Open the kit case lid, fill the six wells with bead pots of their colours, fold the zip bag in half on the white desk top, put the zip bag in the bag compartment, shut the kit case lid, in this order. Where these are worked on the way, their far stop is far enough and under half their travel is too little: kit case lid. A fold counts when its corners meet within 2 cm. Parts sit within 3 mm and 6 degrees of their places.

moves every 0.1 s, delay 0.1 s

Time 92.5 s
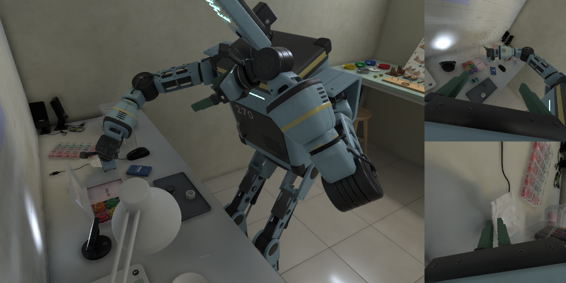C530 R382685519466579551456439566011e428605553 L492568439430552549542475587110e572595376

R503494496498500500500
R505489492495499499516
R504489493490499497500
R503491495485498496500
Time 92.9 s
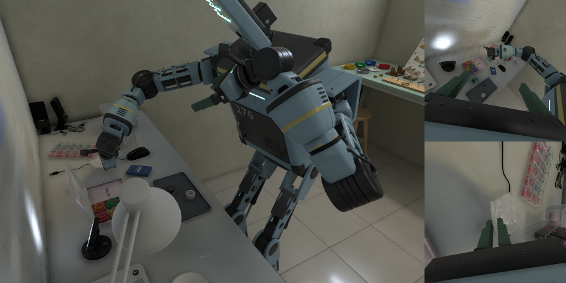C530 R383682517466582546455443569019e428603555 L492568439430552549542475587110e572595376

R501494500482498496500e499488534
R499495503482498496500
R498496505482498496500
R498498505482497496500
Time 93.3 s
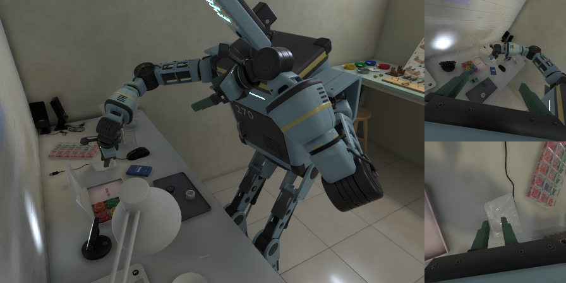C530 R383679517471593522450465580027e427599568 L492568439430552549542475587110e572595376

R498498506482497496500
R498497506483498496500
R498497504484498496500
R499498503487498497500
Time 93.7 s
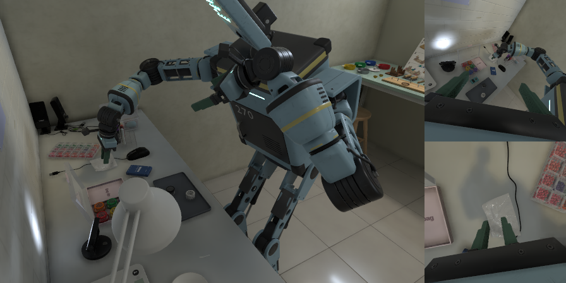C530 R382678519477597493446493584027e432598586 L492568439430552549542475587110e572595376

R499498502492499498500
R500499501
hold
hold
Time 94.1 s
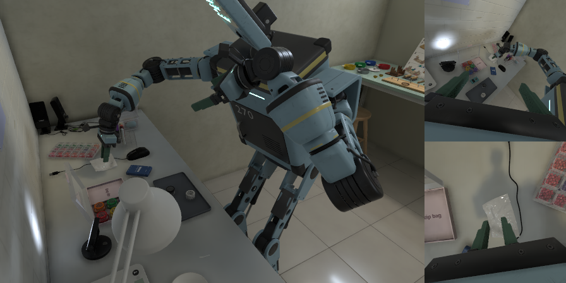C530 R382677520479597485445500583027e433598589 L492568439430552549542475587110e572595376

hold
R500495500
R500490500500503500540
R500492500496516498540
R500498500493530495538
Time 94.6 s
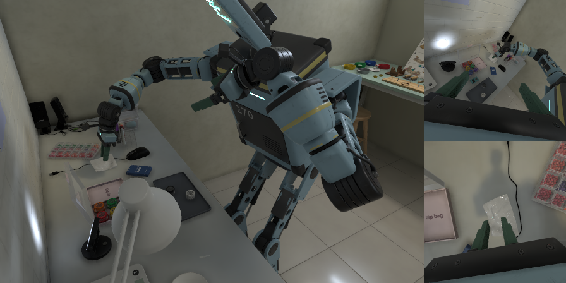C530 R382675520478597486446500584030e433597590 L492568439430552549542475587110e572595376

R500501500492537494500
R500500500492538495500e500499500
R500500500491538495500
R499499500491538495500
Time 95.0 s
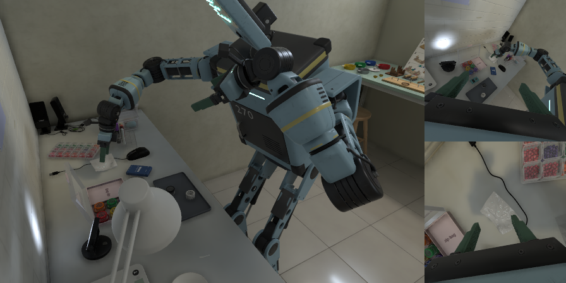C530 R382675520478597486503515599068e433597590 L492568439430552549542475587110e572595376

R500500500492537494500
R500500500492537494500
R500501500491538495500
R500501501492536495500
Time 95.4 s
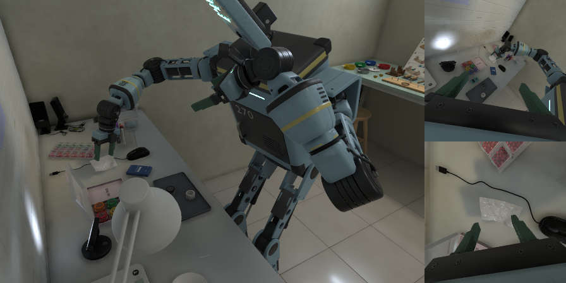C530 R382675520479597486558524578068e434599590 L492568439430552549542475587110e572595376

R497500503498522494500e497498494
R494502506503507492500
R492503507505501491500
R492504509506500491500
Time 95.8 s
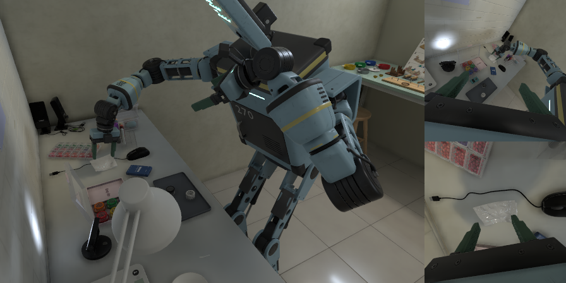C530 R381675521483598489578520559068e432599588 L492568439430552549542475587110e572595376

R492504508506500492500
R494507506506500492500
R496515504504500494500
R498522503503500497500
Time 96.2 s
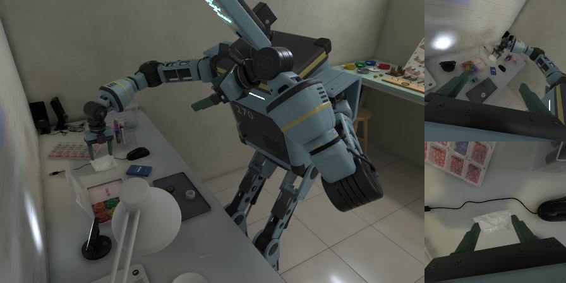C530 R377677525497600498580504560068e430600580 L492568439430552549542475587110e572595376

R500523502
R500520500500500500500
R500512500
R500504500
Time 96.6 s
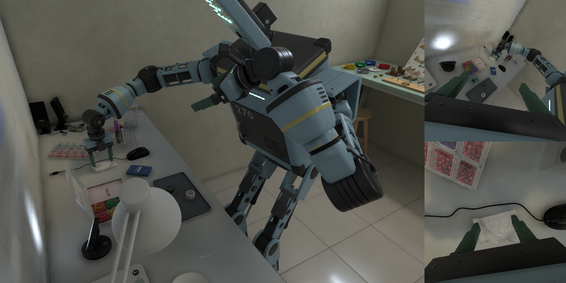C530 R377687526500600500580500560068e430605575 L492568439430552549542475587110e572595376

hold
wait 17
R500499500
R500492500
R500483500
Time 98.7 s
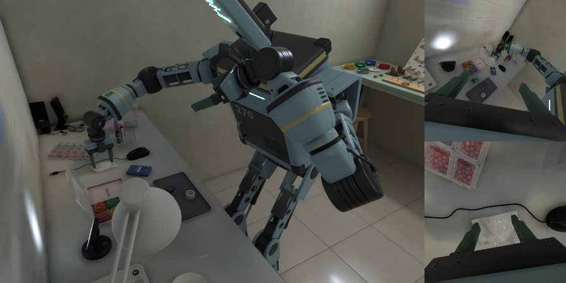C530 R377687526500600500580500560068e430605575 L492568439430552549542475587110e572595376

R500477500
R500476500
R500483500
R500493499
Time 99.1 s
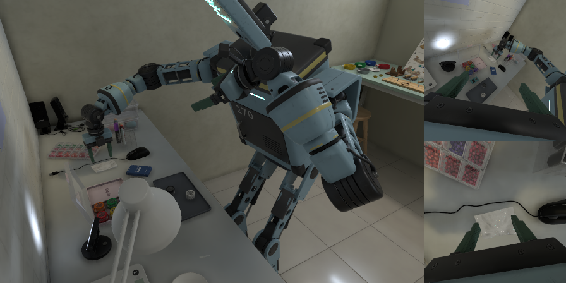C530 R377679526499600500580501560068e430601578 L492568439430552549542475587110e572595376

hold
hold
hold
R500500500500483499460
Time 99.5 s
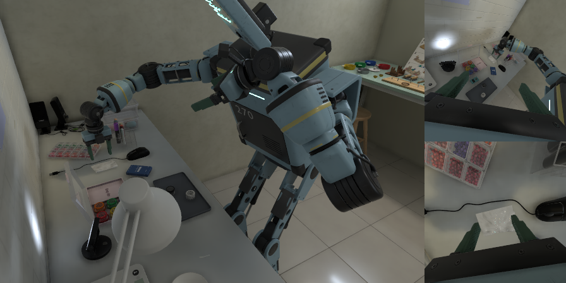C530 R377677526500600500580500560068e430600578 L492568439430552549542475587110e572595376

R500500500500466499500
R500500500500460500500
R500500500500460500500
R500500501500460500500e499496499
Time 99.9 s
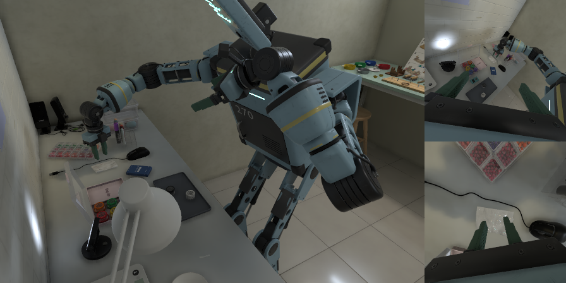C530 R377677526500600500536500593028e430601578 L492568439430552549542475587110e572595376

R500501500500460500500
R499500500500460500500
R500501500501460500500
R500499500500460500500
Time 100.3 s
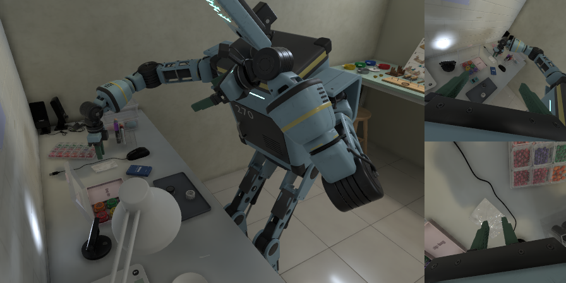C530 R377677526500600500475500597028e429600578 L492569439430552549542475587110e572595376

R501500499500463501500
R504502497498477504500
R508504494496492506500
R509505493494499508500
